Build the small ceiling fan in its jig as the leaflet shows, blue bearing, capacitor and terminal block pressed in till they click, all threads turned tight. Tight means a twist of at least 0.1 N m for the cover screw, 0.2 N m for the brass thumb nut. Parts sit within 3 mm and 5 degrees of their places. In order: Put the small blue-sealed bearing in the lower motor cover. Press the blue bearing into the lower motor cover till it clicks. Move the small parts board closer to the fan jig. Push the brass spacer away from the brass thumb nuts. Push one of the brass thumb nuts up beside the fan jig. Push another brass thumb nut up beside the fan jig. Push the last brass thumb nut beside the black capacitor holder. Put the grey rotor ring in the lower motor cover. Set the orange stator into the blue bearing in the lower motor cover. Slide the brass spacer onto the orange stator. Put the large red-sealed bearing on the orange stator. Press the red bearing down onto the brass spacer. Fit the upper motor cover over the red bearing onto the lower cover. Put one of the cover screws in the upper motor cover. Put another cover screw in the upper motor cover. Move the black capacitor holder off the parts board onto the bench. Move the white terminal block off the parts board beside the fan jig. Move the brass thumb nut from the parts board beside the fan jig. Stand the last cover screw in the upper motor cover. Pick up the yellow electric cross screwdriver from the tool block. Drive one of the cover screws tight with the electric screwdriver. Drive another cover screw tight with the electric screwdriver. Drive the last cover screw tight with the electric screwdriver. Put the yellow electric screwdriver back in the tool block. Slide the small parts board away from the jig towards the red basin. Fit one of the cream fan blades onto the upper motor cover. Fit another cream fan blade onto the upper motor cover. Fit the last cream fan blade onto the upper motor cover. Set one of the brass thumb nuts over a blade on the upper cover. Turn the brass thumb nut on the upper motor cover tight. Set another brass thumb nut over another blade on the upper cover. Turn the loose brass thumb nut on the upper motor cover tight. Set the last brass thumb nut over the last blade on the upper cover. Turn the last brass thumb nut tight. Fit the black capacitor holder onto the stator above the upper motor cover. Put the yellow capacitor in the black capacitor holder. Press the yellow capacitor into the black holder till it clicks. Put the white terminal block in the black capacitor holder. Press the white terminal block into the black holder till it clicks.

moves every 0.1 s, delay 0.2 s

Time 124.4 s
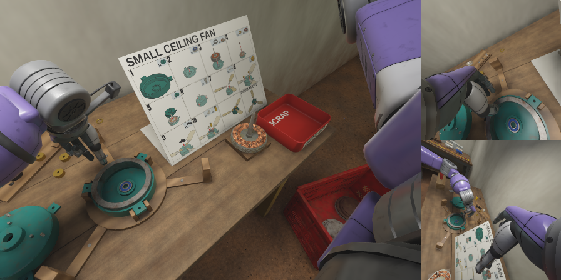C550 R501512352499600500400499497071t515488623i516606623m506543574r490540566e556524330 L431600320515598488580480443029t515475624i523432626m506432625r490460566e406550245 E460549

R507520500t500512501i500483495e526508493 L487490482501507501500
R511533499t500509498i500486487e540512487 L479484472502511501500
R514543499500500501500t500510493i501488485e543516484 L474481465503514501500
R515547498t500512484i501490489e544515480 L471478461503516501500
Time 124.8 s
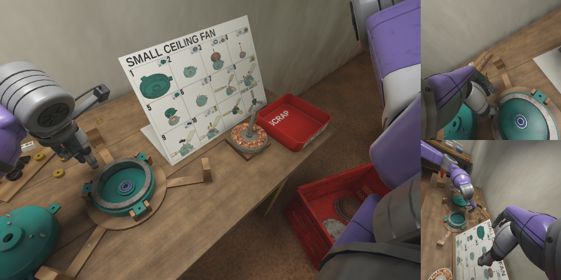C550 R503518352499600500400499497049t515501625i515586621m506543574r490540566e561526329 L427597315514598488575482437029t515475624i523432626m506432625r490460566e402549241 E460549

R516550499t500511484i501490495e543513476 L470478459503517501500
R516550499500500501500t500510489i501492499e540506474 L469477459503517501500
R516548499t501511496 L470478460502516501500
R516549499499500501500t500504499i501496498 L470479460502516501500
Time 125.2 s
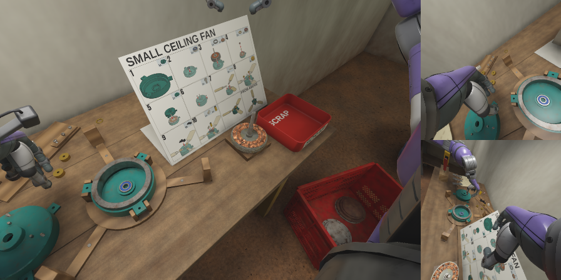C550 R509538352499600500400499497028t516515609i517572608m506543574r490540566e579532320 L414588299509599490559487420029t515475624i523432626m506432625r490460566e389545221 E460549

R516549499t500498500i500499500 L470478460502517501500
R516549499500500501500t501501499 L469478460502517501500
R516549499t501503500 L469478460503516501500
R516549499 L470478460503516501500
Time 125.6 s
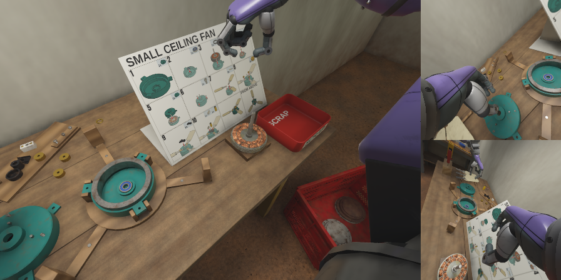C550 R516559351497600500400497497021t516520607i517568607m506543574r490540566e593529309 L401579282505600492538491408029t515475624i523432626m506432625r490460566e384540196 E460549

R516550500500500501500t500505499i501494498m500500499r500500499 L469478459503517501500
R515547500t500500499i500501500m499500500r500499500 L469478459502517501500
R513543500t500501500i500501500m500500501r500500501 L469478459502517501500
R510531499m500500501r500500501 L471479462502516501500
